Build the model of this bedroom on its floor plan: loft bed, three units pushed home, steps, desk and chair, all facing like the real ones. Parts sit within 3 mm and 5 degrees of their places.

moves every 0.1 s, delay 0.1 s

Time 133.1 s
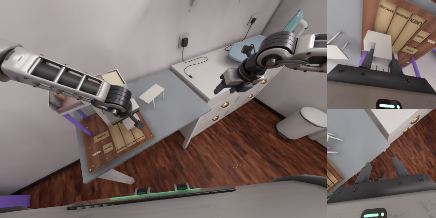C553 R566582334497594534600500509059e623516271 L453607315479593530419500441041e401519287 E495553

L453500481500504501500e448518451
L454498479500504501500e453514444
L456498479500503500500e460514439
L461502483500503500500e471511445
R500500500 L467507490e482510455
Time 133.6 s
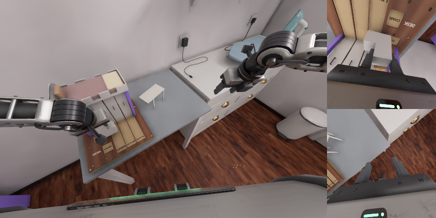C553 R566582334497594534600500509059e623516271 L428607304481593532415500447041e377527257 E495553

L479511498
L490511503
L497508504
L499505502
L499502501
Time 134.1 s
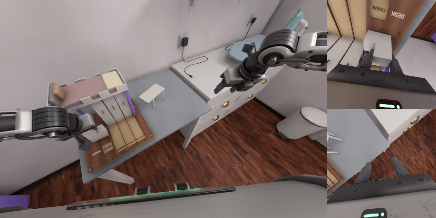C553 R566581334497594534600500509059e623516271 L420611303481593532415500448041e375529252 E495553

hold
hold
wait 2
L501501500
L501502499
L501503499
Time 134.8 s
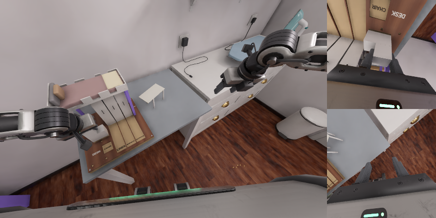C553 R566581334497594534600500509059e623516271 L420612304481593532415500448041e375529252 E495553

L500504500500501500500
L500504500
L500504500
hold
hold
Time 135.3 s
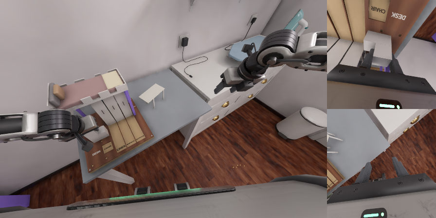C553 R566581334497594534600500509059e623516271 L420614304481593532414500449041e375530253 E495553

L500501500500500500519
hold
hold
hold
L500498499
L503486496499499500500
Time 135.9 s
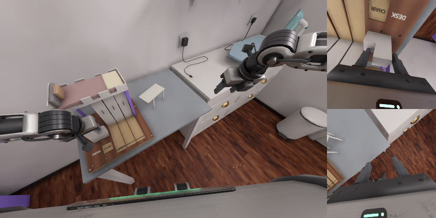C553 R566581334497594534600500509059e623516271 L420614304481593532414500449060e375530253 E495553

L505472493499497499536
L506460492498495498500
L506453492496492497500
L507451493495491497500
L508451494495490497500
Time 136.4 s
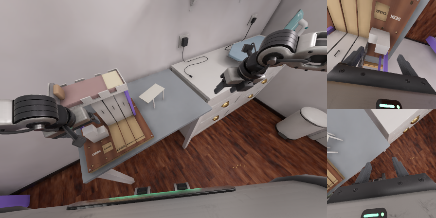C553 R566581334497594534600500509059e623516271 L422597300481594527418501442096e374526248 E495553

L511451498495488497500e504479511
L515453503496486497500
L522459512497482497500
L529468521497479497500
L534479529498478497500
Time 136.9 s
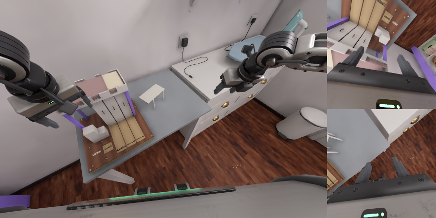C553 R566582334497594534600500509059e623516271 L430572301482597515436500423096e378516256 E495553

L535490533499478498500
L535497535500478499500e538486544
L536499536500478500500
L536500536501478500500
L535502536501479499500
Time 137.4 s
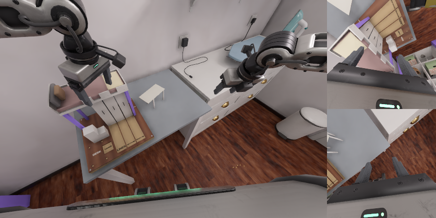C553 R566582334497594534600500509059e622516271 L449566319480598505474499404096e397507282 E495553

L535504536501478498500
L535507536501477498500
L533513536501477497500
L531520536502476496500
L528527534503475495500
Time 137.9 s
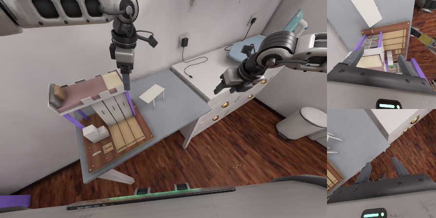C553 R566582334497594534600500509059e622516271 L469569338483598496517499401096e421510297 E495553

L525533531503476494500
L520540528505477493500
L515544525506477493500
L511547522507479493500
L508547519507481493500
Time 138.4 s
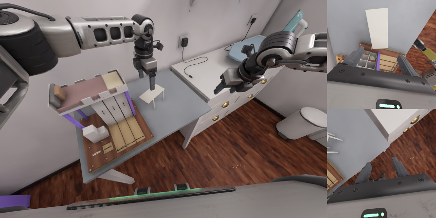C553 R566582334497594534600500509059e622516271 L483588354496600496560499420096e437523303 E495553

L505541515507485494500
L502531512506489496500
L500517506503494498500
L499506502501498499500
hold
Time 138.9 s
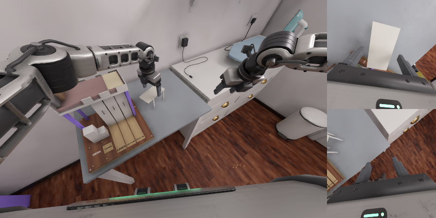C553 R566582334497594534600500509059e623516271 L486607361505600506578500438096e440534303 E495553

hold
L500508501
L500515501501500500500
L501518500
L500516501
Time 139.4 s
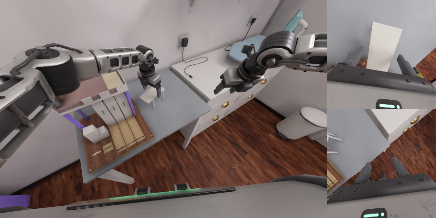C553 R566582334497594534600500509059e622516271 L486610361505600507578500438096e440537303 E495553

L500509501
L500503500
hold
L500500500500500500460
L500499500500500500460
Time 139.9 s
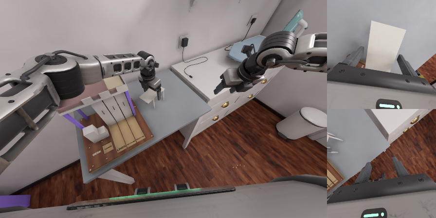C553 R566582334497594534600500509059e623516271 L486615361505600507578500438096e441539302 E495553

L500499500500500500460
L500500500500500500490
L500500500500500500490
L500500500500500500490
hold
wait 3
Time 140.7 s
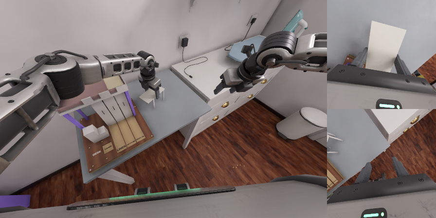C553 R566582334497594534600500509059e622516271 L486614362505600507578500438071e441539302 E495553

L503489494500502500500
L508480485500505500500
L514480473500510500500e484480500
L519485461499514500500
L516488454499517500500
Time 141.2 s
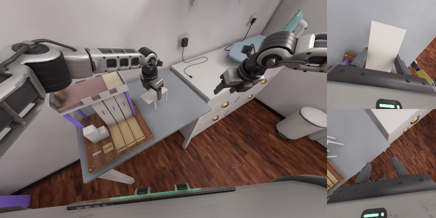C553 R566582334497594534600500509059e623516271 L491607353506600507571501429071e436534303 E495553

L508490452499521500500
L492494455499524500500
L478497459499526500500
L468500463499527500500
L463501465499527500500
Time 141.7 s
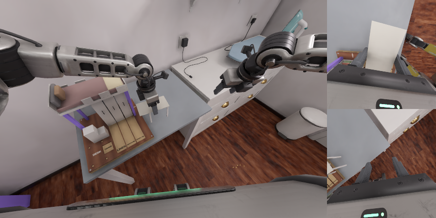C553 R566582334497594534600500509059e623516271 L487603328508600504534500406071e422527299 E495553

L461502466499527500500
L460503467500528500500e460494476
L459503468500528500500
L460502468499527501500
L460502467499527501500
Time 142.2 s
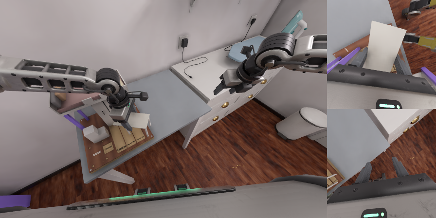C553 R566583334497594534600500509059e622517271 L465605310509600499482501402071e399525287 E495553

L460502467499527500500
L460502467499526500500
L460501468500527501500
L458500471500527501500
L457499476499526500500
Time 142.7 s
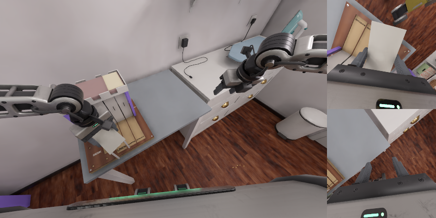C553 R566583334497594534600500509059e622517271 L443606292507600495435500424071e381525266 E495553

L459499485499522500500
L463502494500518501500
L475505503500511501500
L488508508
L495507507
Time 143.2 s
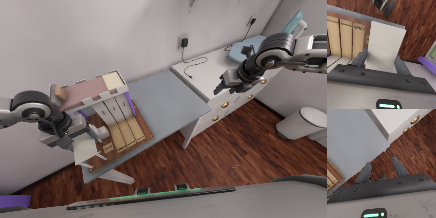C553 R566583334497594534600500509059e623517271 L425607287505600492415500448071e373527245 E495553

L497504504
hold
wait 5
L500501500
L500503500
L500505500
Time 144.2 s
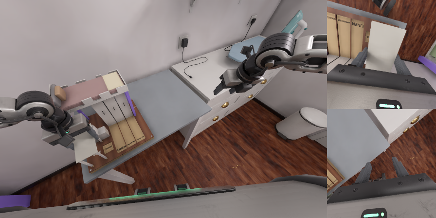C553 R566583334497594534600500509059e622517271 L424609289505600492415500448071e373527246 E495553

L500505500
L500504500
L500503500
hold
hold
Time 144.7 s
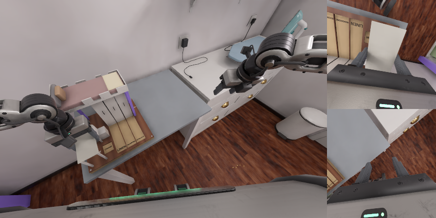C553 R566583334497594534600500509059e622517271 L424611289505600493415500448071e373528247 E495553

L500501500500500500525
hold
hold
hold
L501491500500498500500
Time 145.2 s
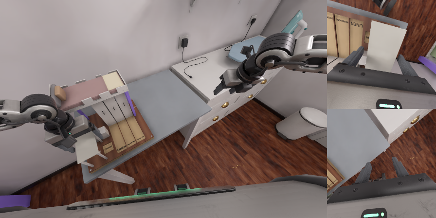C553 R566583334497594534600500509059e622517271 L424611289505600493415500448096e374528247 E495553

L502476501500495500500
L504463502501486501468
L509457501502475502500
L511455500502469502500
L511455501502467502500
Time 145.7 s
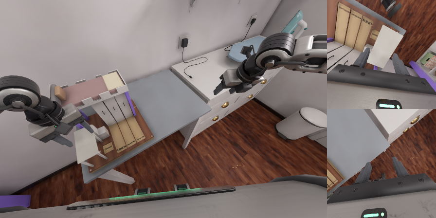C553 R566583334497594534600500509059e622517271 L427594289505600496433500426064e373525243 E495553

L510457503501467503500
L508461507500467502500
L505468512500466502500
L503474517500466501500
L500480522500467500500e506487514
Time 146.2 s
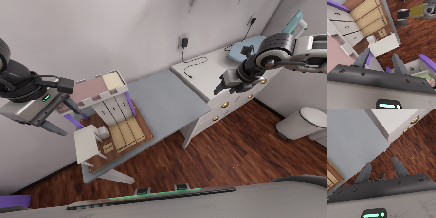C553 R566583334497594534600500509059e622517271 L431573293501600500490500400064e374520247 E495553

L497486527500467499500e506488513
L494491531501466499500e506491513
L492496535501467499500
L491498537501467499500
L491499538501467499500
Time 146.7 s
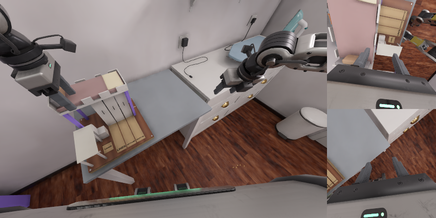C553 R566582334497594534600500509059e623516271 L428566310503600502552500415064e377513255 E495553

L491499538502467499500
L491499538502467499500
L491499538502467499500e512493519
L491499538503467499500
L490499538503467500500
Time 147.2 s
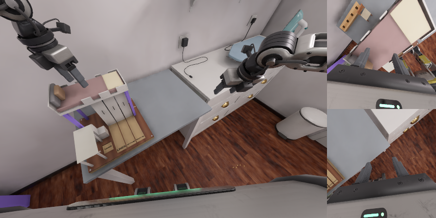C553 R566582334497594534600500509059e623516271 L423566331503600506593500463064e383511266 E495553

L490499538502467500500
L490501538502467500500
L489504538503467501500
L488512538503468502500
L487523537503469502500
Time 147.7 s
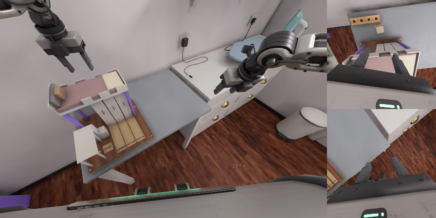C553 R566582334497594534600500509059e622516271 L417566353497599510596500526064e393510278 E495553

L487535531503474501500
L488544523503481501500
L489550515503489502500
L491553508502495502500e508521508
L492549504502499502500e505520505
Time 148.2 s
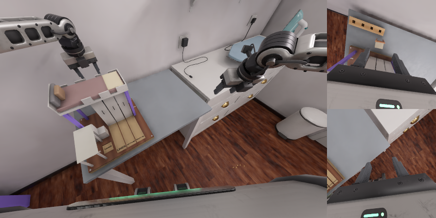C553 R566582334497594534600500509059e623516271 L411592366490599512579500561064e404522290 E495553

L494539502502500501500
L497526501
L499511500
L500502500
hold
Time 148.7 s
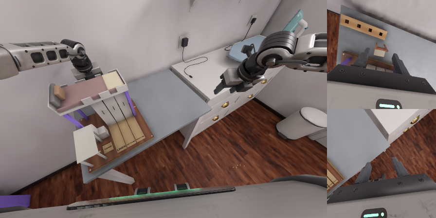C553 R566582334497594534600500509059e622516271 L409604367490599514579500561064e405528291 E495553

hold
L498507501
L497515501
L498518501
L498517502
L499517502
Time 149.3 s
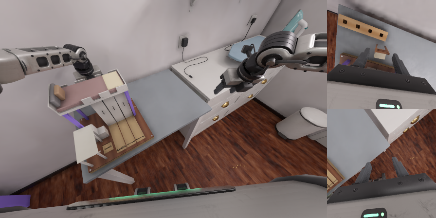C553 R566582334497594534600500509059e623516271 L408609367490599514579500561064e406531292 E495553

L499515501
L499509500
hold
hold
L501500500500500500460
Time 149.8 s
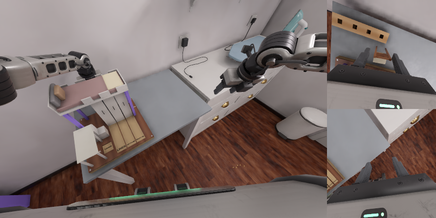C553 R566582334497594534600500509059e623516271 L407615368490599514579500561064e408535293 E495553

L500500500500500500460
L500500500500501500460
L500500500500500500490
L500500500500500500490
L500500500500500501490
hold
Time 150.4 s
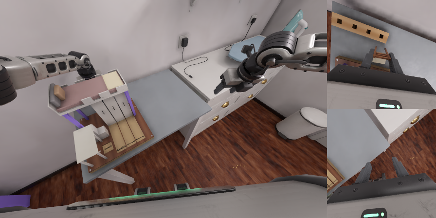C553 R566582334497594534600500509059e622516271 L407615368490599514580500560041e408535293 E495553

L500500500500500500500
hold
hold
hold
L501485500
L502468500
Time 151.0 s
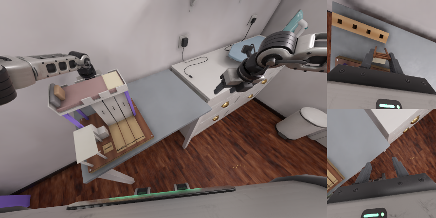C553 R566582334497594534600500509059e623516271 L408614367489599514580500560041e408535293 E495553

L504454499
L507449498
L508447498
L508446498
L508446498
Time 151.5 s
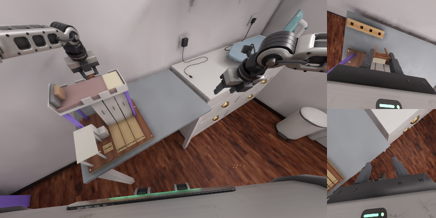C553 R566582334497594534600500509059e622516271 L411588367489598514580500560041e403522290 E495553

L508447498
L509447497500501500500
L511448496500502500500e506473496
L515450492499504500500
L520452487499507500500
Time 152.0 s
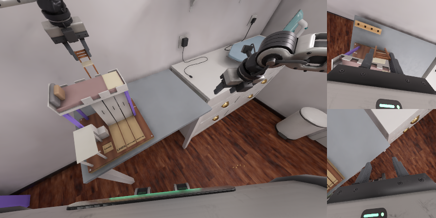C553 R566582334497594534600500509059e623516271 L416558365490598514581500559041e404507287 E495553

L526459481500512500500
L531467475500516500500
L535479470500519500500
L538490466499522500500
L540500464499523499500
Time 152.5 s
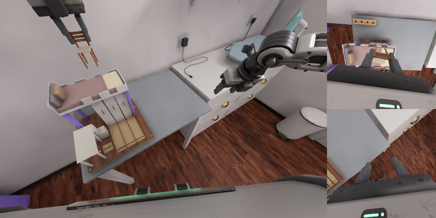C553 R566582334497594534600500509059e622516271 L433540352493598517594501533041e402497281 E495553

L540508463500524499500
L539513463500524499500
L538516463499524499500
L537520464499524500500e497502499
L534523464499525500500e498502500
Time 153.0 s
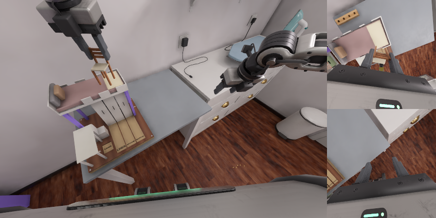C553 R566582334497594534600500509059e623516271 L454545331502598518599501488041e397497276 E495553

L529528463499525499500
L522533463500525499500
L511539466500524499500
L502543469499522499500
L492545474499519500500
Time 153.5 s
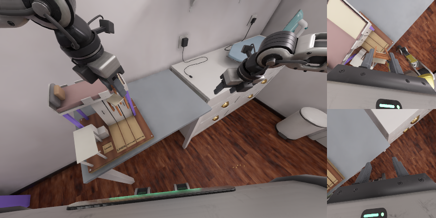C553 R566582334497594534600500509059e622516271 L465563311510598515583501444041e394503276 E495553

L484546479500516500500e481524487
L478546482500513500500e478523481
L475545484500512500500e479524478
L474545486500512500500e481526477
L473544487500511500500e484524476
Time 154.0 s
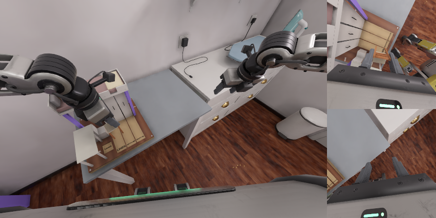C553 R566582334497594534600500509059e623516271 L455589301514598512564500423041e384516268 E495553

L473540487500510500500e486519475
L475534487500508500500e488513476
L480523489500504500500e492510480
L486512492
L491505494
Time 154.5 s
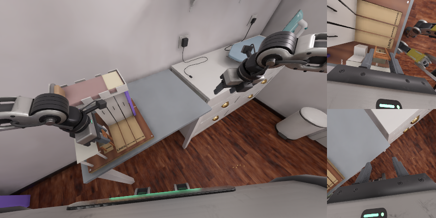C553 R566582334497594534600500509059e623516271 L442607294516598510552500415041e376526255 E495553

L495502497
L498501499500501500500
hold
hold
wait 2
L500502500
